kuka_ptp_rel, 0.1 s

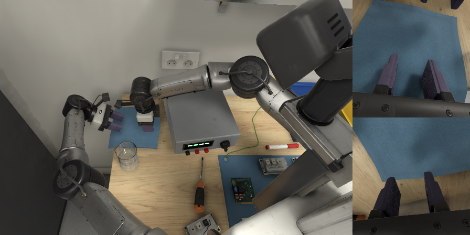R joints 101 -12 -120 61 -63 73 -1, 543 123 69, -4 -9 -100, 91 -40 0, 40. L joints 65 28 -63 40 -57 99 -104, 619 222 25, -35 -80 -49, -91 41 0, 40. Torso joints 340. Base. Camera 67 274 771, 53 -30 -80, -41 -91 7

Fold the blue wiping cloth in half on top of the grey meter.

R: PTP_REL {A1 -0.11, A2 -0.07, A3 -0.05, A4 -0.13, A5 -0.03, A6 -0.04, A7 -0.04}
L: GRIP(39.7)
